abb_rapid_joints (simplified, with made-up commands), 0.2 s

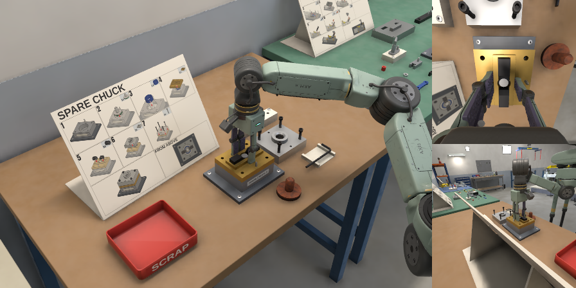R joints 43 113 -82 89 -67 98 -41, 747 51 85, 0 0 -100, -100 0 0, 40. Torso joints 565. Base. Camera 81 730 880, 59 -51 -63, -66 -75 -1
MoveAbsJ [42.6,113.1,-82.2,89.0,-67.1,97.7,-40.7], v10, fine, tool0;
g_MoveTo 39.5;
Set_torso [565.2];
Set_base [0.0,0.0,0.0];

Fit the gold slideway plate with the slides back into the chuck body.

MoveAbsJ [42.6,113.2,-81.9,88.9,-66.9,97.9,-40.7], v10, fine, tool0;
g_MoveTo 0.1;
Set_base [0.1,-0.1,0.0];
